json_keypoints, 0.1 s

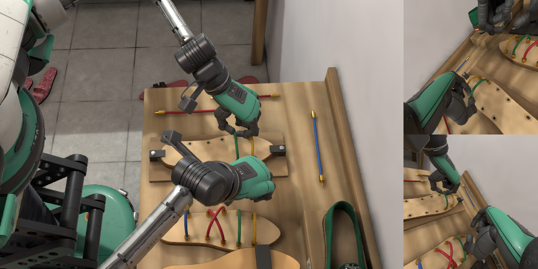R 562 -130 994, 0 -1 -100, 80 60 0, 7, tips 17 31 107, 18 64 108, 6 44 74, -10 40 67, -21 39 60. L 559 38 932, -7 -4 -100, -95 31 6, 0, tips 18 -36 107, 19 -52 109, 6 -44 68, -10 -41 60, -21 -40 55. Base. Camera 511 -521 1813, -3 54 -84, 100 0 -3
{"right": {"points": [561.5, -128.7, 1113.6, 550.6, -137.7, 993.7, 572.5, -121.3, 993.6], "thumb": [17.2, 31.2, 106.5], "index": [17.6, 63.5, 108.1], "middle": [5.8, 43.6, 73.9], "ring": [-9.7, 39.8, 66.5], "little": [-21.3, 38.9, 59.7]}, "left": {"points": [567.5, 42.7, 1051.6, 549.2, 41.6, 932.5, 568.2, 35.4, 931.4], "thumb": [17.7, -36.4, 107.1], "index": [18.9, -52.4, 108.9], "middle": [6.5, -44.1, 67.7], "ring": [-9.7, -40.8, 60.5], "little": [-21.2, -40.1, 54.9]}, "base": [0.0, 0.0, 0.000]}

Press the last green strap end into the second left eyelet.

{"right": {"points": [561.7, -129.1, 1113.4, 550.9, -138.0, 993.5, 572.7, -121.7, 993.4], "thumb": [17.0, 30.9, 106.5], "index": [17.5, 62.9, 108.0], "middle": [5.8, 43.7, 74.2], "ring": [-9.7, 39.8, 66.6], "little": [-21.1, 38.9, 59.8]}, "left": {"points": [569.3, 40.6, 1050.0, 549.3, 39.5, 931.3, 568.3, 33.4, 929.8], "thumb": [17.6, -42.4, 104.6], "index": [19.8, -46.3, 105.4], "middle": [6.4, -44.1, 67.6], "ring": [-9.9, -40.9, 60.9], "little": [-20.8, -40.1, 54.8]}, "base": [0.0, 0.1, 0.000]}
